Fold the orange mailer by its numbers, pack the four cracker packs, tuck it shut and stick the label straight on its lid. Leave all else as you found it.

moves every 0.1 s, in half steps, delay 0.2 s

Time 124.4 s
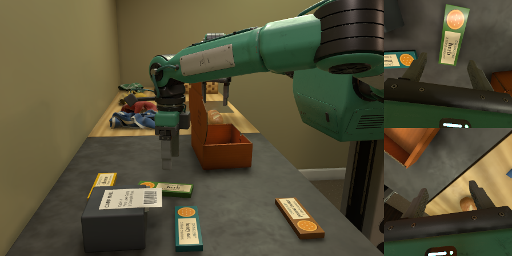C517 R522566547501600500411501546076e534522639 L487580433501600499514501599076e560503378

hold
L502498500
hold
L502502500
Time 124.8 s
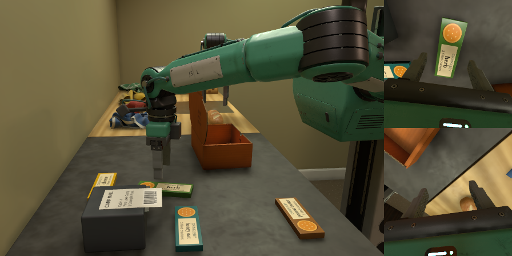C517 R522566547501600500411501546076e534522639 L483585435500600499513501599076e556506381

L504522501
L506540501502502500497
L506548501502502500496
L502542500e491518505
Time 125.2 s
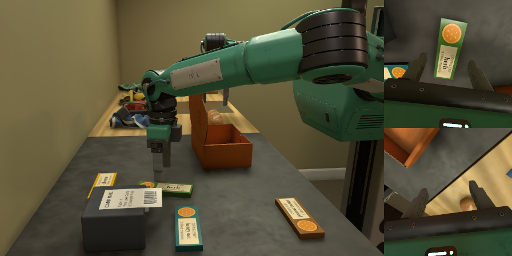C517 R522566547501600500411501546076e534522639 L483588435500600499513501599074e555507381

L502534500500500500497
L502522500
L502510498500500500497
L502502498
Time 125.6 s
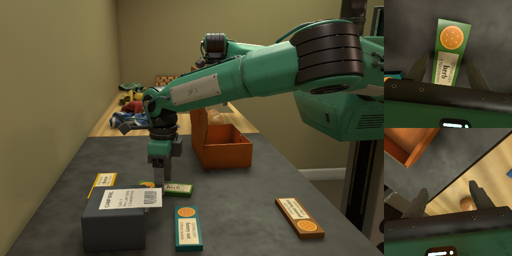C517 R522566547501600500411501546076e534522639 L484597435500600500514500599069e554511381

hold
L502498500500500500497
hold
L502498500500500502497
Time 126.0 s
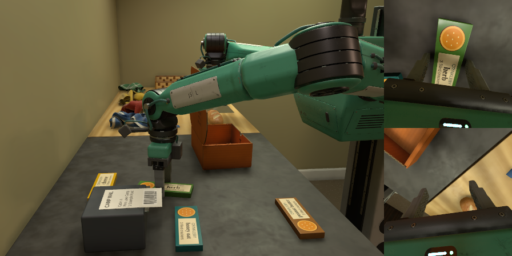C517 R522566547501600500411501546076e534522639 L484598435500600500514500599063e554512381

hold
L502498500500500500497
hold
L502498500500500500497
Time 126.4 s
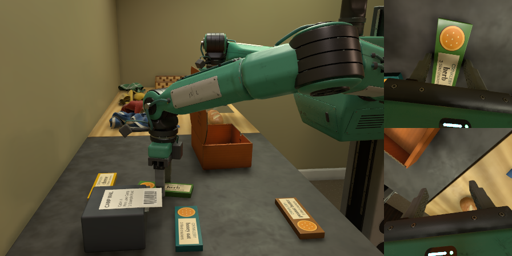C517 R522566547501600500411501546076e534522639 L484598435499600500514500599057e554512381

hold
L502498498500500500497
hold
L502500500500500500497
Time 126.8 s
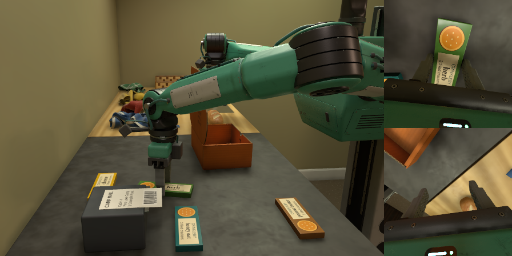C517 R522566547501600500411501546076e534522639 L484598435499600500514500599051e554512381

hold
hold
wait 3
L504474503
L505444507
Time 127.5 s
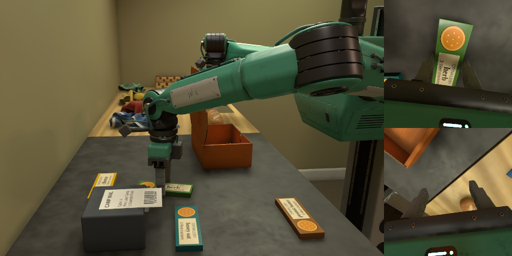C517 R522566547501600500411501546076e534522639 L484598435500600500514500599049e554512381

L506412513e508462503
L510398514e511452504
L528406503500510500500e522458492
L547428486500520500500e537470474
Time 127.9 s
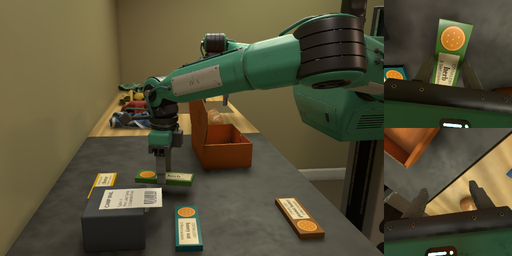C517 R522566547501600500411501546076e534522639 L484588436500600500514500599049e555508381

L566464469500530500500e550486458
L577490463500536500500
L584502470498540500500
L588502485498540500500
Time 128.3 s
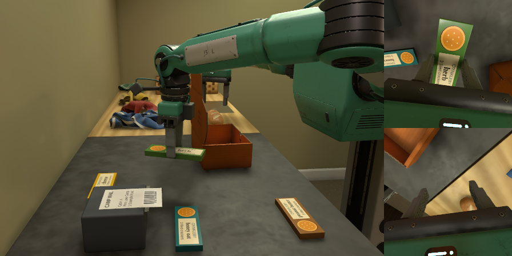C517 R522566547501600500411501546076e534522639 L492573435499600500526500596049e563500376

L589500503498540500500e544504467
L588500517500540498500e537498476
L587500525500540498500
L586500529500540498500
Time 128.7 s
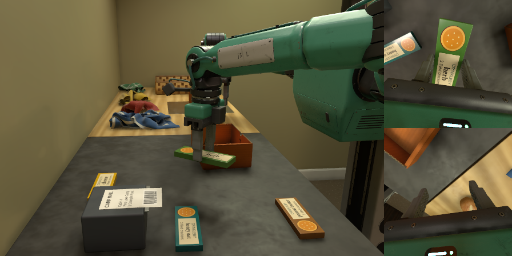C517 R522566547501600500411501546076e534522639 L510574431499600499553501585049e575502366

L581500534498540500500
L570500540498540500500
L552498552500540498500e481490515
L534498565500540498500e460484530
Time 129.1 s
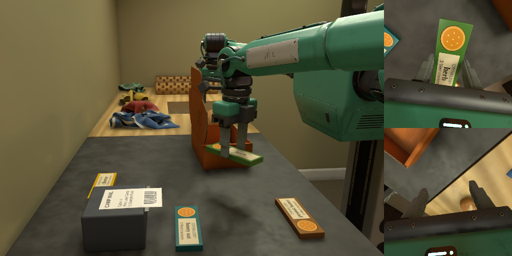C517 R522566547501600500411501546076e534522639 L528574437499600499575501566049e581502362

L513498579500540500500e437482548
L499500589500540500500e422486562
L489498600500536498500e414486575
L486498607500532498500e412488584
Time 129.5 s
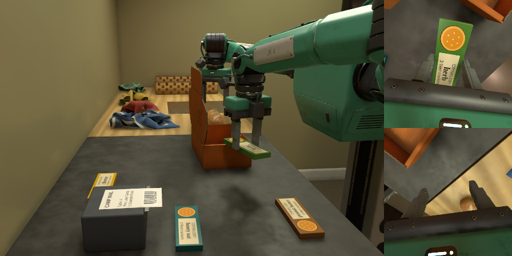C517 R522566547501600500411501546076e534522639 L535574450499600499591501541049e574499368

L483496611500522500500e417486591
L481496610502514500500e425490597
L477496610
L477500608
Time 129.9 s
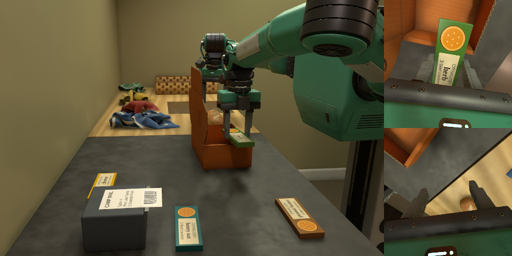C517 R522566547501600500411501546076e534522639 L532574472500600499598500520049e556496385

L482518590
L486540569
L492562535e470532544
L496572510500500502500e480534523
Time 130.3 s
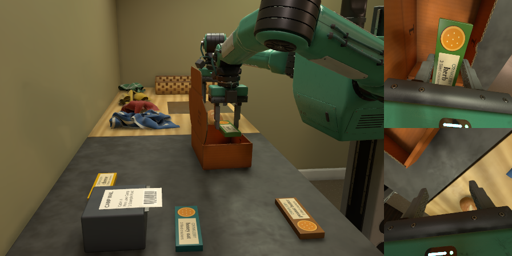C517 R522566547501600500411501546076e534522639 L527575494500600499599500517049e543496406

L500572498e484538509
L503564496e487538506
L502548498e491526505
L502530498
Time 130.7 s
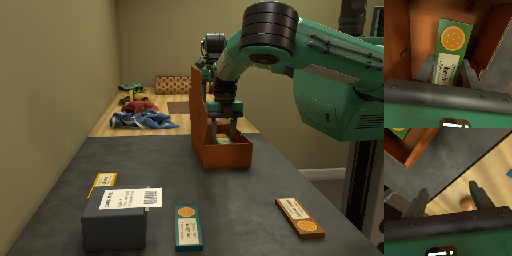C517 R522566547501600500411501546076e534522638 L526589499500600499599500517049e538503412

L502514498
hold
hold
hold
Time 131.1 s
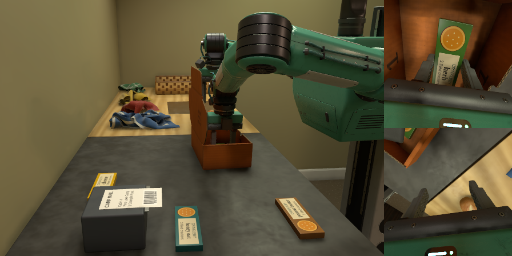C517 R522566547501600500411501546076e534522639 L526597499500600499599501517049e536507413

hold
L502498498500500500504
hold
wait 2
L502500498502500500513
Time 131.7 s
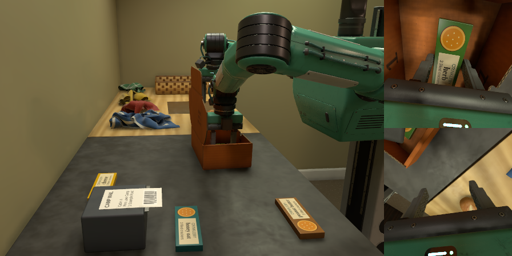C517 R522566547501600500411501546076e534522639 L526597499500600499599500517053e536507413

hold
L502498498500500500500
hold
L502474500
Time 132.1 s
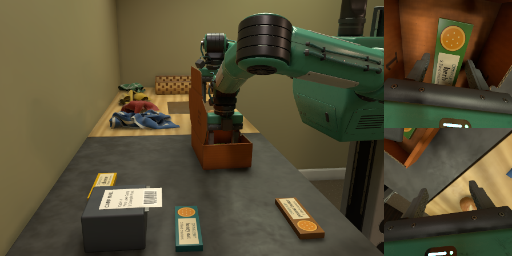C517 R522566547501600500411501546076e534522639 L526597498500600500599500517066e536507413

L502430500
L503398492500500500504
L507390483e529442473
L513414458e536454453
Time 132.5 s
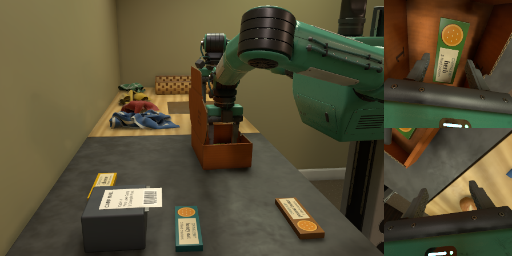C517 R522566547501600500411501546076e534522639 L526588499500600500599500517066e537504412

L519454422e545478425
L524486395500500500505e555500402
L528498387e562510399
L527500399e562510411
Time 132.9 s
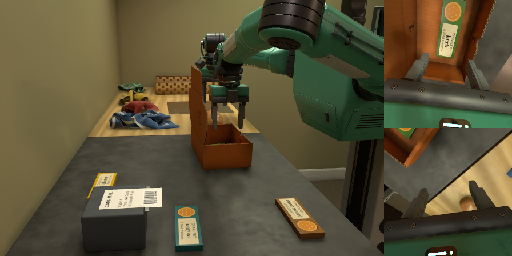C517 R522566547501600500411501546076e534522639 L528573487500600500599500517075e545495402

L522498421
L515498425
L513502411
L510502394e580522422
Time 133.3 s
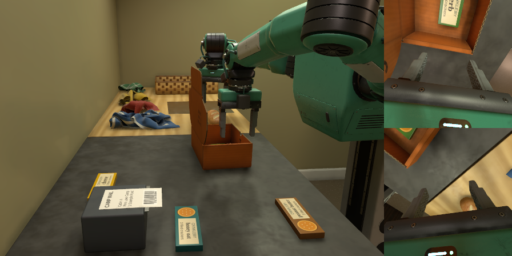C517 R522566547501600500411501546076e534522639 L533573468499600500599501517075e558496383

L503500389e586522425
L481500397e571524443
L452500413e545522465
L424500432498502500500e510514490
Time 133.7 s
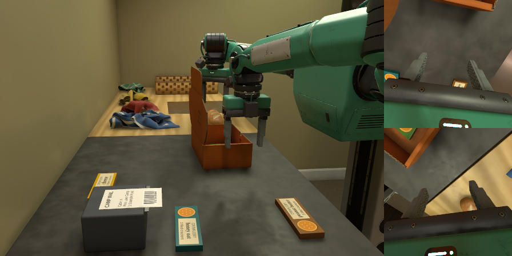C517 R522566547501600500411501546076e534522639 L534574446500600500599500517075e574501367

L407498452e480510509
L398496466e462504522
L395496476500500502500e452502530
R502498500 L391496485e443500539
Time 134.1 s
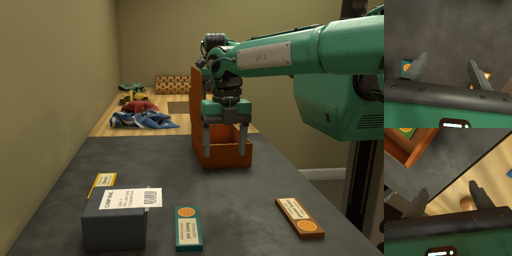C517 R522566547501600500411501546076e534522639 L518574433500600500599500516075e579504363

L391498498e435500548
L389498509
L391498520
L390496524500502502500
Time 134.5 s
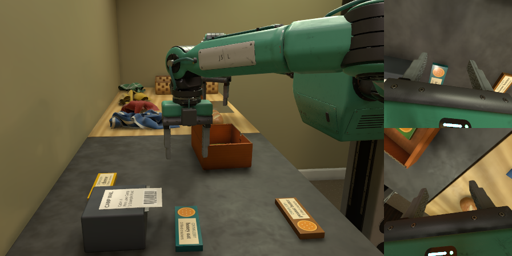C517 R522566547501600500411500546076e534522639 L495574429500600500599500516075e568504370

L392496526e426510579
L392498526e426510587
L392502528
L396514527
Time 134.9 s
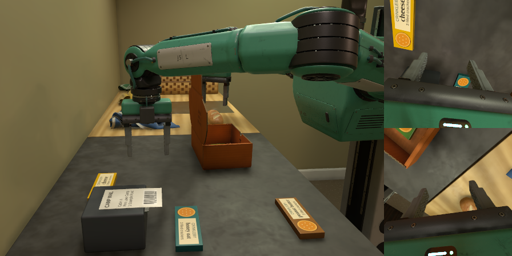C517 R522566547501600500411500546076e534522639 L472574433501600500599500515075e553506384

L402536526
L419548521
L442550516
L468538511
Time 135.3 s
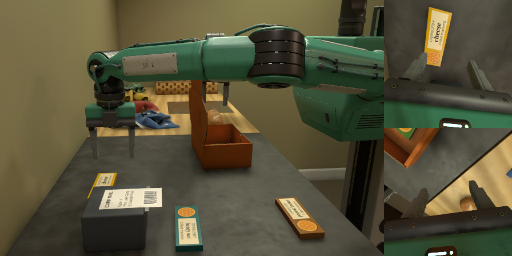C517 R522566547501600500411501546076e534522639 L451579438501600499599499515075e540513403

L489518506
L500502502
hold
hold
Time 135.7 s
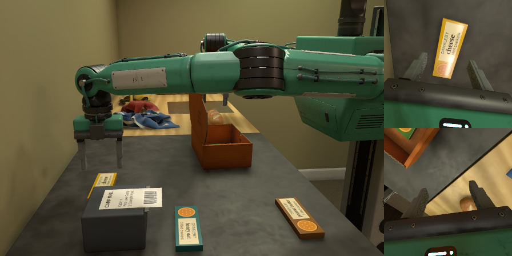C517 R522566547501600500411501546076e534522639 L445585439500600499599500515075e534520413

L503522496502506500500e497508508
L503542492502510500497e495522505
L503548492
L503542494500504500497
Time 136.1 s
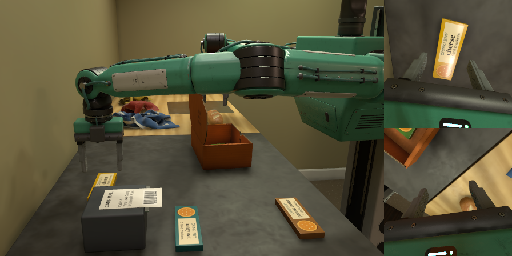C517 R522566547501600500411501546076e534522639 L445588439500600500599500512074e534520413

L503532496
L502524500500500502497
L502512500
L502502500500500500500
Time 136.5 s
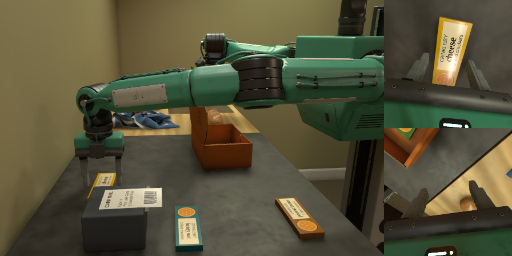C517 R522566547501600500411501546076e534522639 L445597438500600500600500509066e534525412

L502498498
L504498501500500500497
L504498499500500500496
hold
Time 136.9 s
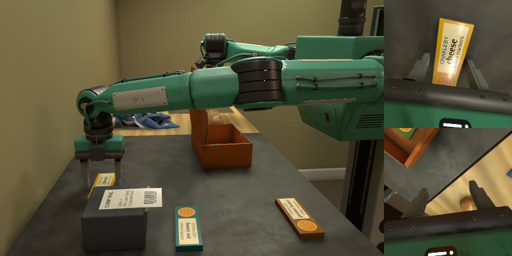C517 R522566547501600500411501546076e534522639 L445598438500600500600500510063e534526413

L502498498500500500497
hold
L502498500500500500497
hold
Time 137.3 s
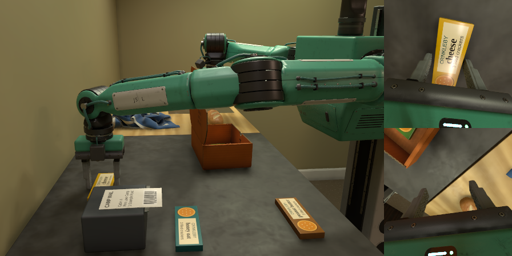C517 R522566547501600500411501546076e534522639 L445598438500600500600500510059e534526413

L504498501500500500497
L504498499
L502498498500500502497
hold
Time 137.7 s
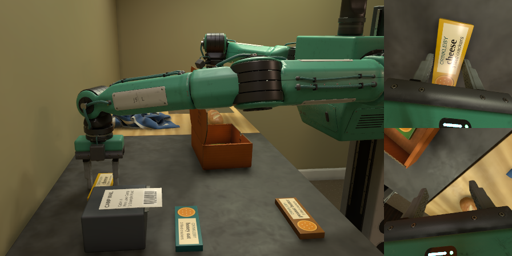C517 R522566547501600500411501546076e534522639 L445598438500600500600500510053e534526413

L502498498502500500497
hold
L504498499500500500500
hold
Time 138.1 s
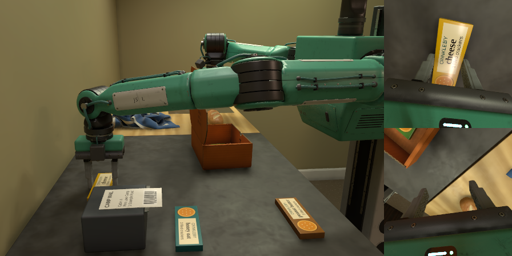C517 R522566547501600500411501546076e534522639 L445598438500600500600500510049e534526412

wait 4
L503498496
hold
hold
hold
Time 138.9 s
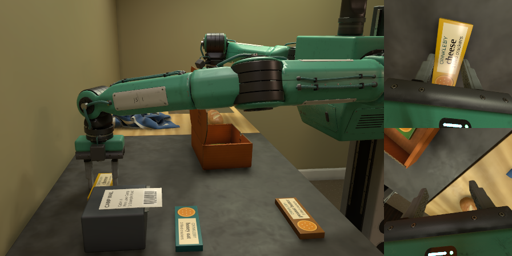C517 R522566547501600500411501546076e534522639 L445598438500600500600500510049e534526412

L504472499
L504444499
L504412499e501456504
L511400498e504446501
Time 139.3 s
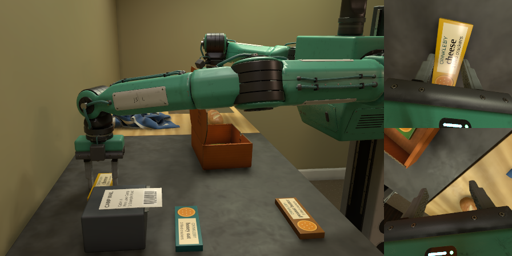C517 R522566547501600500411501546076e534522639 L445597438500600500600500510049e534525412

L538406494
L569432488
L596464482500498500500
L609488480e561472407
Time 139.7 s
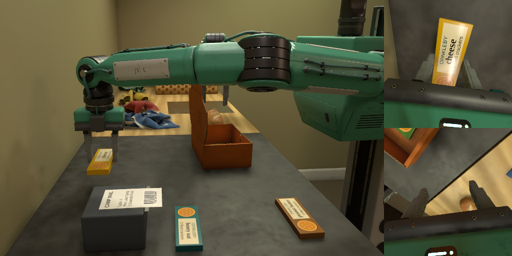C517 R522566547501600500411501546076e534522639 L448578437499600500600501510049e537514408

L613500479500498498500e564478414
L615500481500498498500e564484422
L615502481e567488426
L615502481500498498500
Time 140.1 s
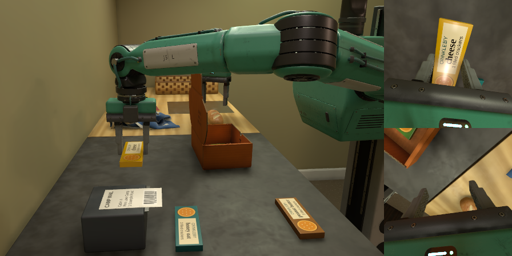C517 R522566547501600500411501546076e534522639 L468574434499600499599501511049e550507388

L616500485
L615500491500498498500
L615500502500498498500e563496452
L614502511500496500500e557494461
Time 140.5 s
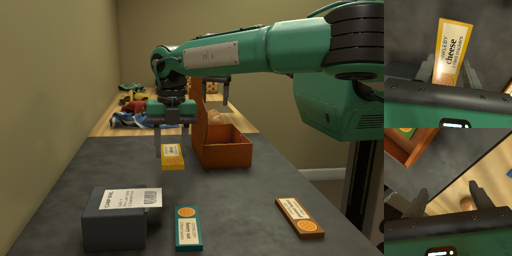C517 R522566547501600500411501546076e534522639 L492574430499600499599501512049e565505373

L614502524e548498470
L610502533500498498500e534500479
L604500546e520494489
L593500561500498498500e497490506
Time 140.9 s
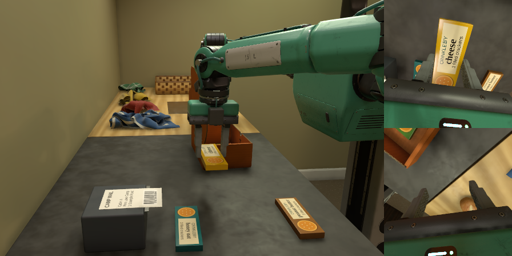C517 R522566547501600500411501546076e534522639 L515574432498600499599502514049e577504364

L565500582500498498500e463484528
L535500601500498498500e430476553
L509500613500498498500e411474572
L495498615e406478585
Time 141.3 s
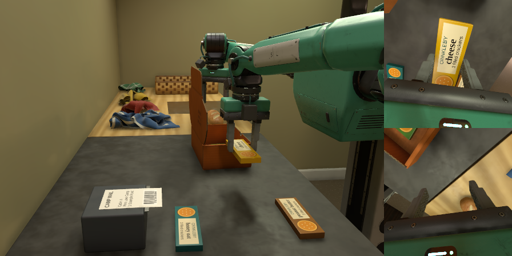C517 R522566547501600500411500546076e534522639 L533574444499600499599501515049e577502365

L485496613502498500500e411486592
L483498611e421486594
L479496610
L477498608
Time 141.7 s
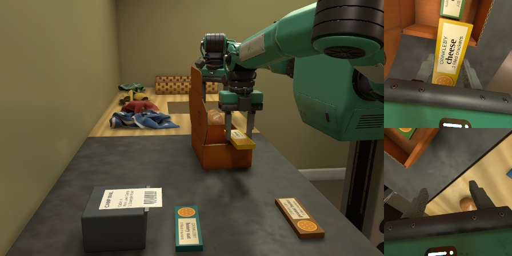C517 R522566547501600500411501546076e534522638 L532574468499600499599501517049e559497382

L478506604
L480518590e450510589
L488542557e463522561
L496564524e475534530
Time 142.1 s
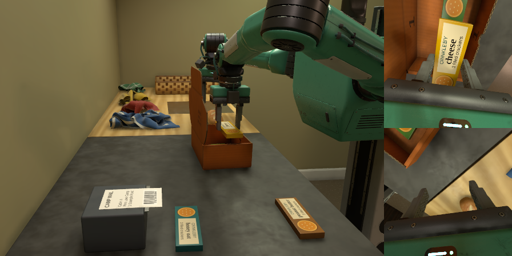C517 R522566547501600500411501546076e534522638 L528574491499600499599501517049e545496403

L500572502e482540513
L500562498e486536508
L500544498e491526507
L502530498500500500500
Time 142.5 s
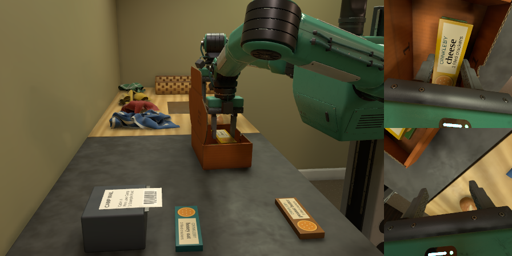C517 R522566547501600500411501546076e534522638 L526586499500600500599501517049e538501412

L502514498
hold
L502498498
hold
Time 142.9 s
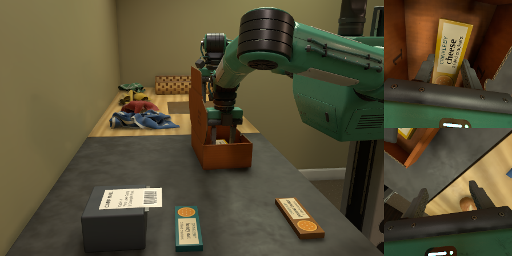C517 R522566547501600500411501546076e534522639 L526593499500600500599501517049e537505413

hold
L502498498500500500504
hold
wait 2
L502498498500500500513
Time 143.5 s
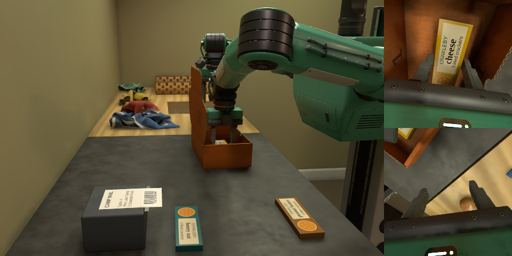C517 R522566547501600500411501546076e534522639 L526593499500600500599500517053e537505413

hold
hold
hold
L502476498
L502436498
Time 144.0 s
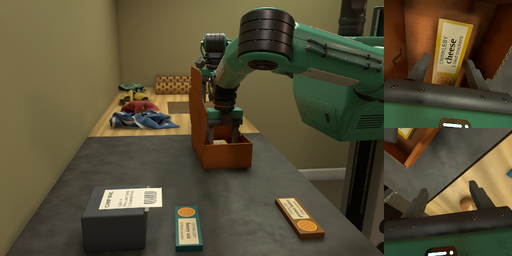C517 R522566547501600500411501546076e534522639 L526593499500600500599500517066e537505413

L504408490500500500505
L509406473e530452465
L515430448e538464444
L522464421e546484421
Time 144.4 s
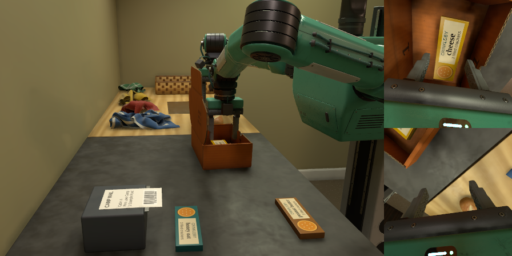C517 R522566547501600500411501546076e534522639 L526582498500600500599500517067e539500410

L525490401500500500504e552504408
L526500395e559510405
L524500405e559510417
L521500424e552506434
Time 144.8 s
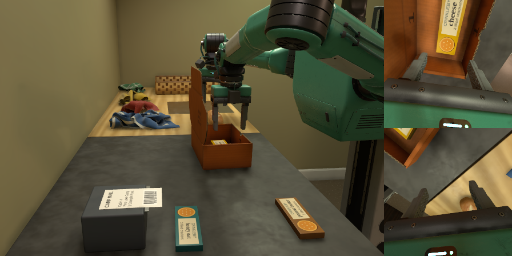C517 R522566547501600500411501546076e534522639 L529573483499600500599501517075e549495395

L520500430
L528500420500502500500
L536500407
L541500402500504500500e592520423
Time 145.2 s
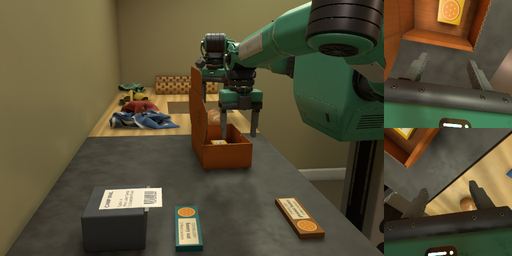C517 R522566547501600500411501546076e534522639 L534573466499600500599501517075e561497380

L541500404
L539500403498502500500
L539502403498502500500
L539500403498504500500
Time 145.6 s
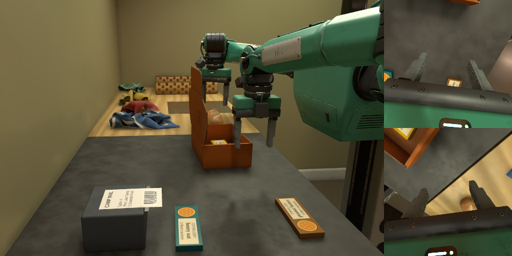C517 R522566547501600500411501546076e534522639 L541573446499600501599501515075e580501363

L539502405
L539506405498502500500e614544465
L536520409498502500500e610548472
L533538414e603556479
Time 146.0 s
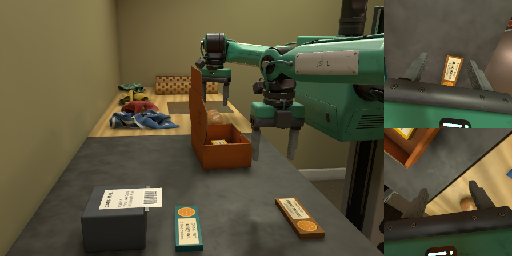C517 R522566547501600500411501546076e534522639 L549574426499600500599501513075e604511351

L528548430500502500500e583550490
L521548451
L511534473
L506516491
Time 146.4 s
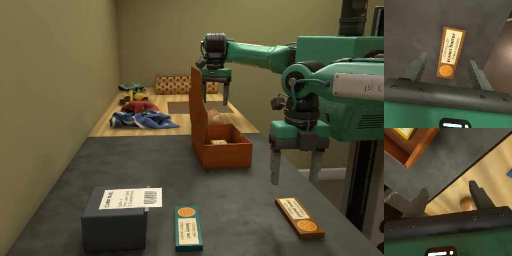C517 R522566547501600500411501546076e534522639 L556581408500600501599500511075e626522347

L502502498
hold
hold
hold
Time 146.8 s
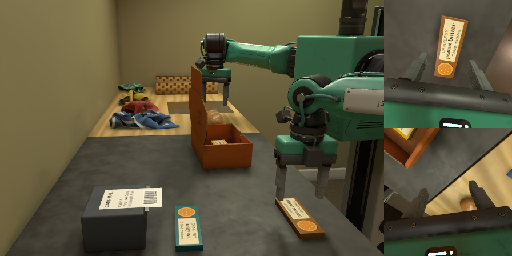C517 R522566547501600500411501546076e534522639 L558586404500600500599500511075e631525347

L500498502
L499498504
L499498504
hold
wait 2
